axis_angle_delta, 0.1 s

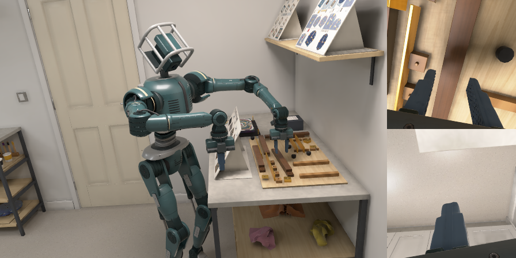R 500 -201 202, 5 -7 -100, 71 71 -1, 0. L 527 297 80, 1 0 -100, 76 65 0, 42. Base. Camera 1183 -1100 770, -63 70 -33, 76 64 -11

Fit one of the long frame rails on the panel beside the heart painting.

right gripper: 0.1
left position: 0.0 0.0 -1.4
base: 0.0 0.0 0.0
